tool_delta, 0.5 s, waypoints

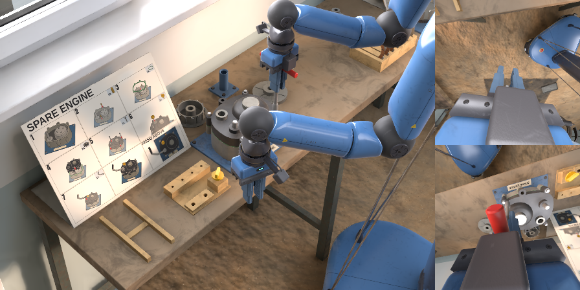R 158 1185 1456, 0 100 0, -75 0 -66, 10. L 80 1215 1090, 0 100 0, 88 0 47, 19. Base. Camera 1402, 0 70 72, 100 0 0

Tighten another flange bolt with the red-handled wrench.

R499487500500500441491 L500500500 B500500500
